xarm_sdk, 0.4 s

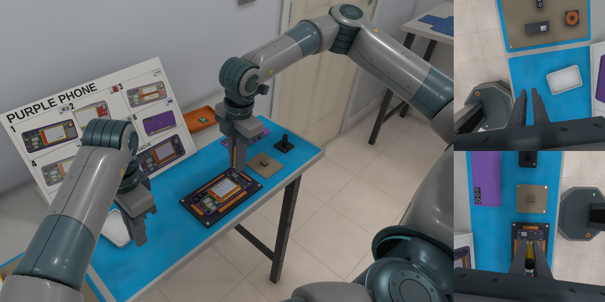R 529 56 927, 0 0 -100, -99 13 0, 14. L 513 372 939, 0 0 -100, 100 -2 0, 13. Base. Camera 83 537 1545, 53 -53 -66, -70 -71 0
right.set_servo_cartesian([528.8, 56.0, 927.0, -179.8, -0.2, -97.3])
right.set_gripper_position(94)
left.set_servo_cartesian([512.7, 372.4, 939.0, 179.9, 0.0, 88.7])
left.set_gripper_position(84)
base.move(0.0, 0.0, 0.0)

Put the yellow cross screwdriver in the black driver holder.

right.set_servo_cartesian([528.1, 55.6, 919.1, -179.6, 0.3, -135.4])
right.set_gripper_position(1)
left.set_servo_cartesian([513.2, 372.5, 938.6, 179.9, 0.0, 88.7])
base.move(0.0, -0.1, 0.0)
